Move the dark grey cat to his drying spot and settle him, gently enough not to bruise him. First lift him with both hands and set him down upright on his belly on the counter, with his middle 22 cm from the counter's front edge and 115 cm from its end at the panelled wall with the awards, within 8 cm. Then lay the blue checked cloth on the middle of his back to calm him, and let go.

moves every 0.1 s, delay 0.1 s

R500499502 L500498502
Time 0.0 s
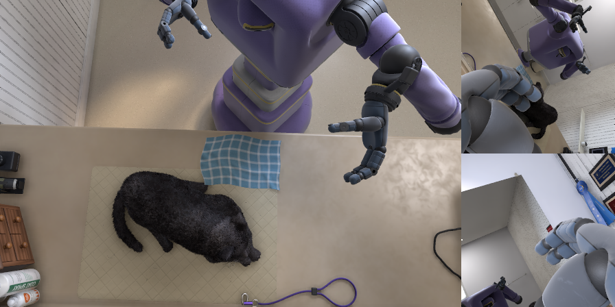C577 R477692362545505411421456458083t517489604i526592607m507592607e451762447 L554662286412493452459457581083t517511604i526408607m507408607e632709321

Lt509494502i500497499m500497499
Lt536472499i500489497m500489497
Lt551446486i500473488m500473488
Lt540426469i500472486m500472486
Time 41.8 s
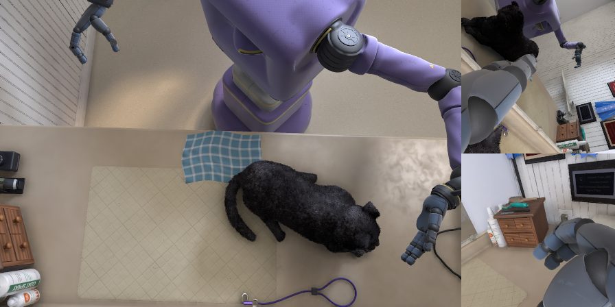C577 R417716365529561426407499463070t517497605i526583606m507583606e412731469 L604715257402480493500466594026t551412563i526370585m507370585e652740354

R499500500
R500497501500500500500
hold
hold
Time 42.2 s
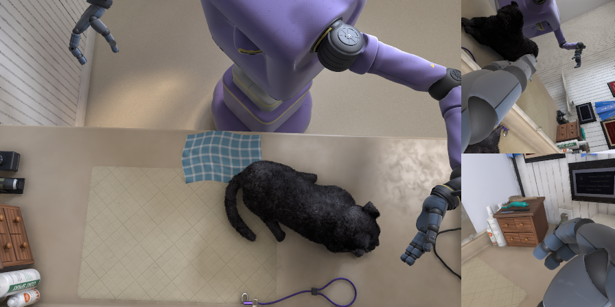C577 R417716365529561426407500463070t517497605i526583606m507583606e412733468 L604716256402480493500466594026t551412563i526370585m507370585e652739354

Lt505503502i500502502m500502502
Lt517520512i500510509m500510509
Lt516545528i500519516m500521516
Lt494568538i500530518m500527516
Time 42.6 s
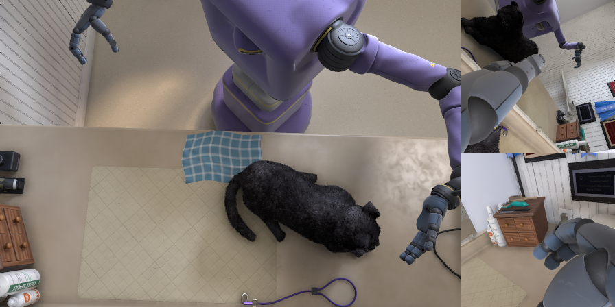C577 R417716365529561426407500463070t517497605i526583606m507583606e412733468 L604716256402480493500466594030t561421570i526376590m507376590e652739354

Lt457579531i500529513m500523512
Lt454560517m500517507
Lt463536503m500510503
Lt484517497m500505501
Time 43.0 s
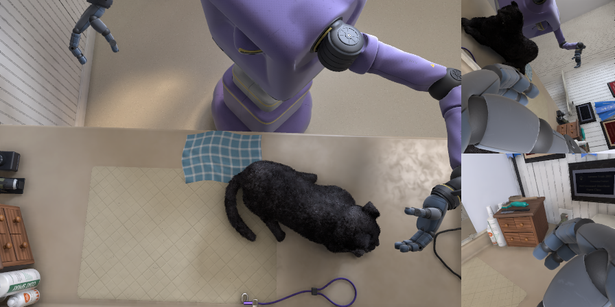C577 R417716365529561426407500463070t517497605i526583606m507583606e412733468 L604716256402480493500466594081t530500607i526404606m507404606e652739354

Lt495508498
L496496500501501501500t495496500i500512500m500512500
L490493497501501504500t496495501
L481490493502502507500t497495501i500505500m500503500
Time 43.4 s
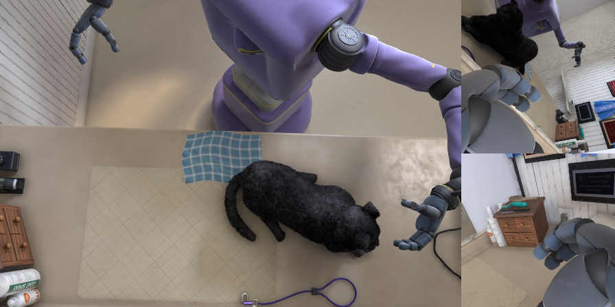C577 R417716365529561426407500463070t517497605i526583606m507583606e412733468 L603715256403478493501465594080t519508605i526413606m507413606e652738354

L472487490504503510500t499482502i500511500m500506500
L463484487507504514500t500494501i500505500m500503500
L456481486510505517500t501482501i500515499m500508500
L453480486512506519500t500502499i500502500m500501500
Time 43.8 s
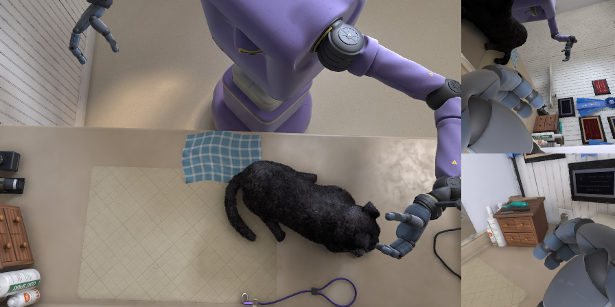C577 R417716365529561426407500463070t517497605i526583606m507583606e412733468 L589709250408462496513459590060t517496607i526421606m507421606e649738346

L453481487514506519500t500505498i500497500m500497500
L456483489515505518500i500494500
L458485491516505518500t500505499m500496500
L460487492517505517500
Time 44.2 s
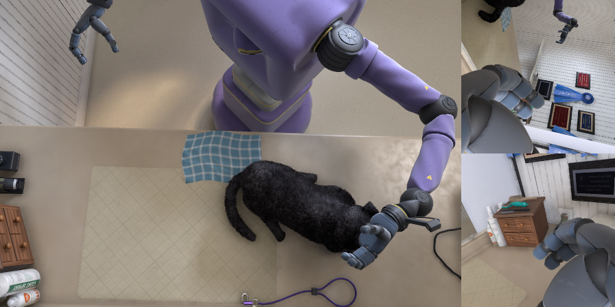C577 R417716365529561426407500463070t517497605i526583606m507583606e412733468 L569701244422438493535448578064t517499605i526420606m507420606e642736333

L462489493517505515500t500501500
L463492494518505514500
L464493496519505514500
L464495497520505513500
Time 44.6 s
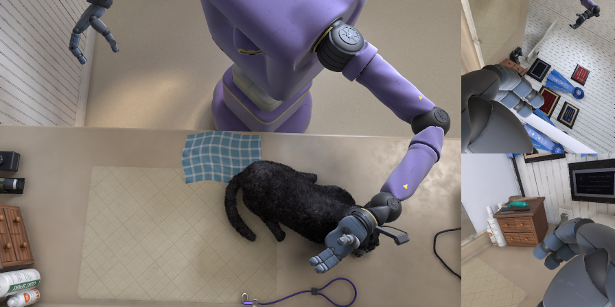C577 R417716365529561426407500463070t517497605i526583606m507583606e412733468 L553697239437425480554439559066t517500605i526419606m507419606e635733324

L466498497521505512500
L467500498521505511500
L469501500520504510500
L470503501520504509500
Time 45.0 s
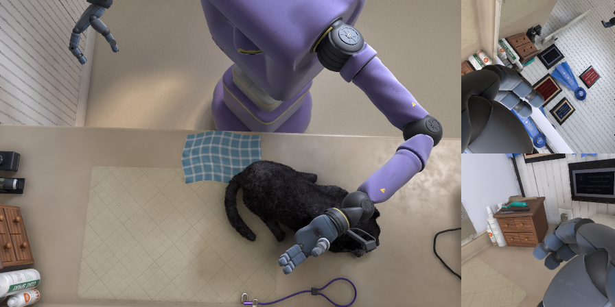C577 R417716365529561426407500463070t517497605i526583606m507583606e412733468 L538697237449424460569436534066t517500605i526419606m507419606e627730317

L472504502520504507500
L474505503520503506500
L474506504521503506500
L472509505522503506500e482484492
